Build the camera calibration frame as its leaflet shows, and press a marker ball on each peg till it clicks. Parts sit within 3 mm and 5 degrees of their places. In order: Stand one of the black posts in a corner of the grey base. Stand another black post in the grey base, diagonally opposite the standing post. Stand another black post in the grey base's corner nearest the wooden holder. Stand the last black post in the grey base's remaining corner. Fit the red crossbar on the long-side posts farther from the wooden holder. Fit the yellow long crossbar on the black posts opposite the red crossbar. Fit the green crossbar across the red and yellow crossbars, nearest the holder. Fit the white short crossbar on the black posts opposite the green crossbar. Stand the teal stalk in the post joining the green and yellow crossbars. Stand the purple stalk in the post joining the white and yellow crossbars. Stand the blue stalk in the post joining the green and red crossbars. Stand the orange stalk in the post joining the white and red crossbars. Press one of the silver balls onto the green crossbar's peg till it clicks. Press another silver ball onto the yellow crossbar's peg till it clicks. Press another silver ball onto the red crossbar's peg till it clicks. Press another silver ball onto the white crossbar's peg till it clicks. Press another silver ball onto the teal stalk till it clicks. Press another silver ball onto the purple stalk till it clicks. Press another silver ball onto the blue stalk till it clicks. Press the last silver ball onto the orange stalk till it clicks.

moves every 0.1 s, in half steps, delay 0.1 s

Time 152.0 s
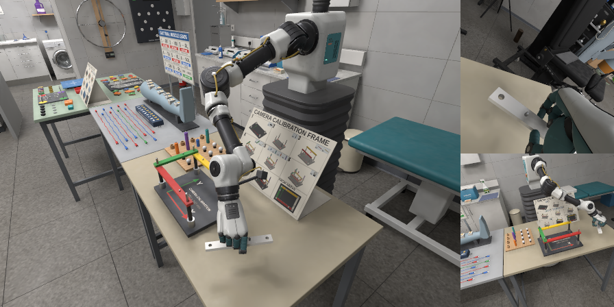C530 R501642367500600501512501401010t518529607i518563608m507545563r491541557l479538554e487555462

R519440475500542500500
R518440473500542500500
R518438473500542500500
R518438473500542500500
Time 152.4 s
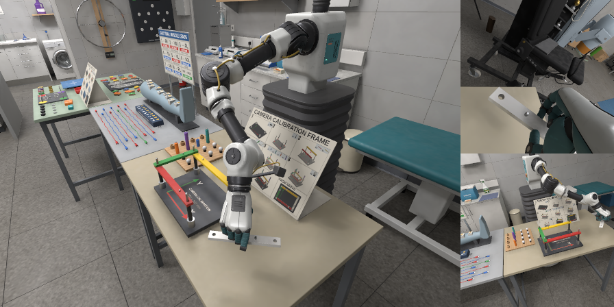C530 R504631361500600501484501401010t518529607i518563608m507545563r491541557l479538554e488552459

R518440473500540500500
R518442473500540500500
R517446477500536500500
R516454482500532500500
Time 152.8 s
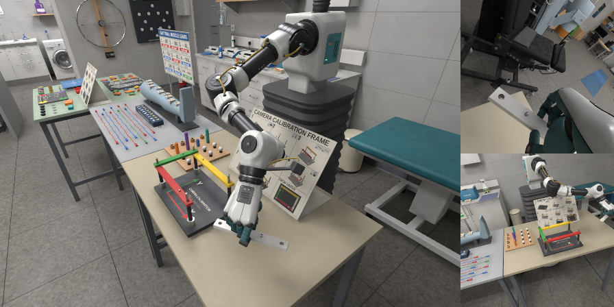C530 R507620355501600500458501409010t518529607i518563608m507545563r491541557l479538554e493561456

R510472489500518502500
hold
hold
hold
